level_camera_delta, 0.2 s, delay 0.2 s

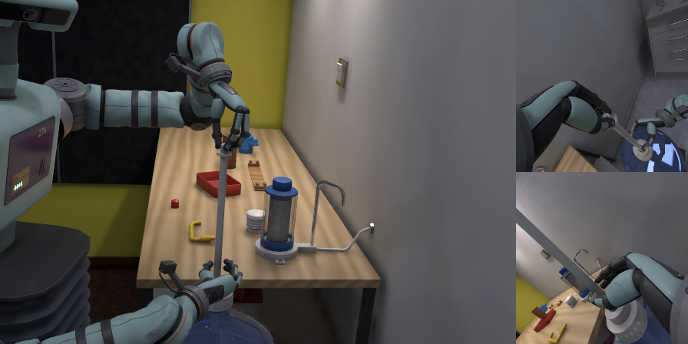R -40 514 986, -12 -2 99, 99 0 12, 19, tips 12 23 104, 17 55 106, 3 55 105. L -42 270 990, -11 97 -22, -88 0 48, 7, tips 13 -29 105, 18 -47 106, 3 -48 105. Base. Camera 640, 2 31 95, 100 -7 0

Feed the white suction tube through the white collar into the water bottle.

R505494461500500500516t501492500i501508500m501509500 L500565500500500500493t501489496i500507497m500505498 B500500500
